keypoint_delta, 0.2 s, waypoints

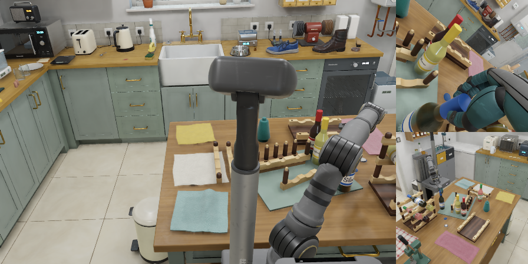R 562 685 1024, 0 100 0, 35 0 94, 19, tips 13 24 104, 20 55 105, 5 56 105. Base. Camera 908, -2 51 86, 100 4 0

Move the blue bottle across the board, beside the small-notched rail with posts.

R491470508505500514495500487t501518494i499490497m500489496 B501500500
